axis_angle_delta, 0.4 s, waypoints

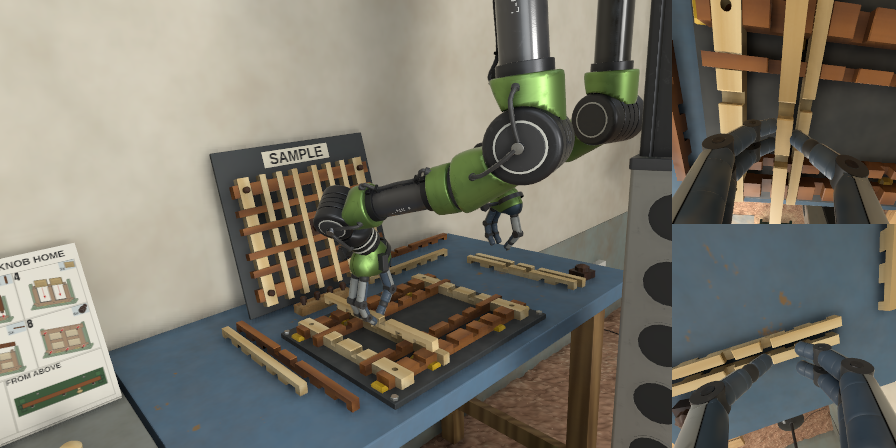R 346 -318 82, 14 -4 -99, 95 -29 14, 24, tips 0 -21 145, 12 20 146, -12 20 147. L 350 201 72, 1 -1 -100, -11 -99 1, 10, tips 0 14 145, 12 -14 146, -12 -14 147. Base. Camera -251 863 494, 70 -67 -25, -70 -70 -8

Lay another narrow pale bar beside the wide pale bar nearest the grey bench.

right position: -1.5 -0.5 -0.1; rotation: -0.07 0.13 0.99 21.5; gripper: 2.4; thumb: 0.0 0.1 0.0; index: 0.0 -0.1 0.0; middle: 0.0 -0.1 0.0
left position: 0.1 1.9 -1.1; rotation: 0.82 0.13 -0.55 0.8; gripper: 0.0; thumb: 0.0 -1.5 -0.7; index: 0.0 1.2 -0.4; middle: 0.0 1.3 -0.5
base: 0.0 0.0 0.0
